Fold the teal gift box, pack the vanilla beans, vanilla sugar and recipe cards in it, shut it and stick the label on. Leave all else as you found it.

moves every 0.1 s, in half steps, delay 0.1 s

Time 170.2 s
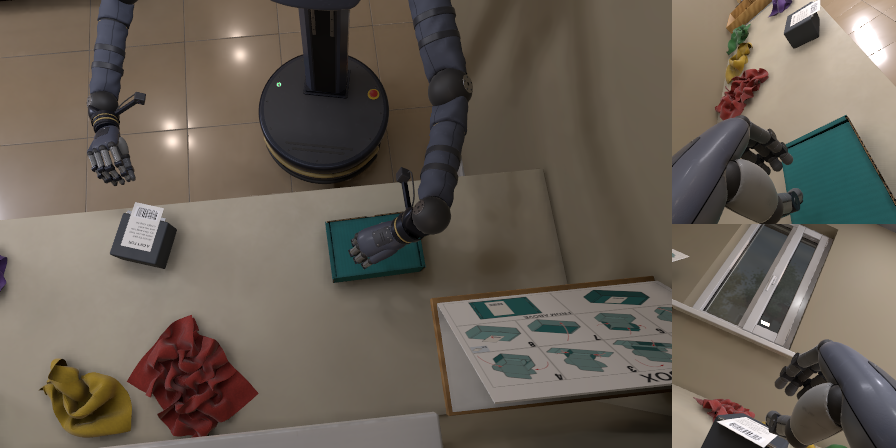C576 R381784352539540417502409458025t515527624i521567625m504567626r487568622l473570609e370771477 L526778309500600501595500530028t515475624i521432626m504432626r487431622l472429609e568744388

hold
R505524488
R513548480
R517558475
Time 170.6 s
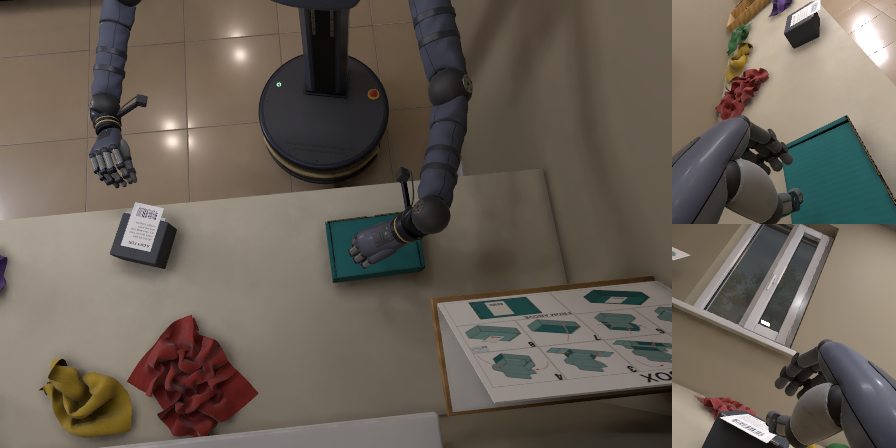C576 R382789350539540417502409458025t515527624i521567625m504567626r487568622l473570609e372774474 L526778309500600500595500530028t515475624i521432626m504432626r487431622l472429609e568744388

R517554472
R518544462
R521530457
R519514461
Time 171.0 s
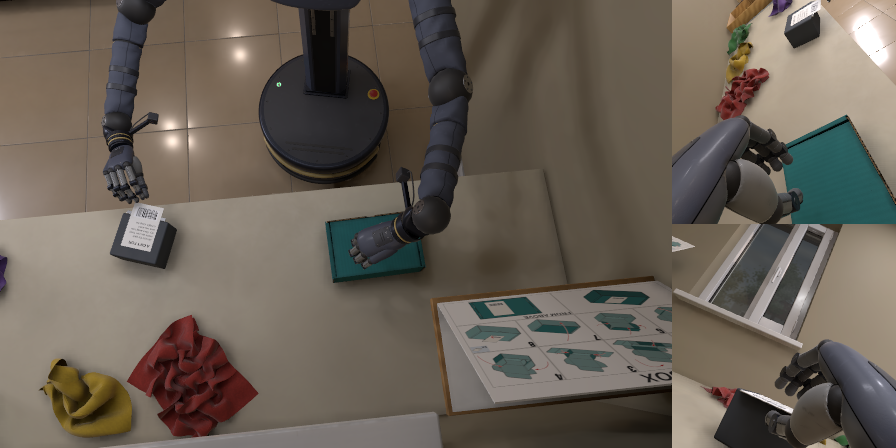C576 R386799343540539417502409458025t515527624i521567625m504567626r487568622l473570609e378779465 L526778309500600500595500530028t515475624i521432626m504432626r487431622l472429609e569744388

R514504470
R506500484
hold
hold
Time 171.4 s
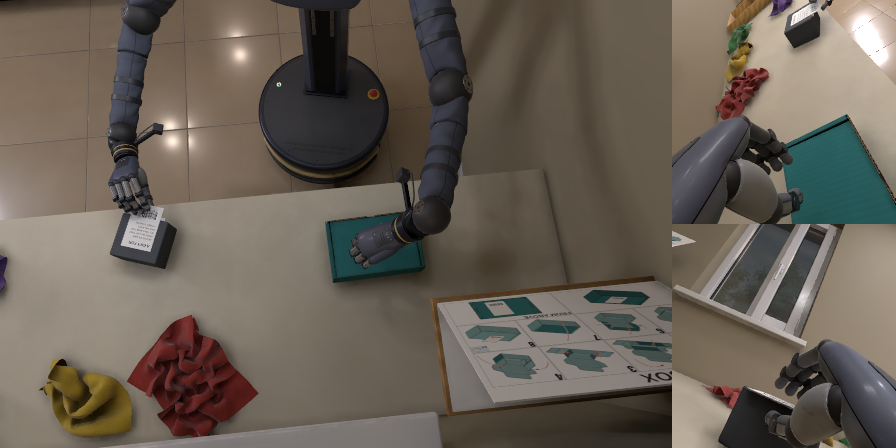C576 R388800339539540417502409458025t515527624i521567625m504567626r487568622l473570609e380780461 L526778309500600500595500530028t515475624i521432626m504432626r487431622l472429609e569744388

Rt500505500i500496500m500495500r500495500l500496500
Ri500495500m500494500r500494500l500495500
Rt500505500i500495500m500494500r500494500l500495500
Rt500505500i500495500m500494500r500494500l500495500
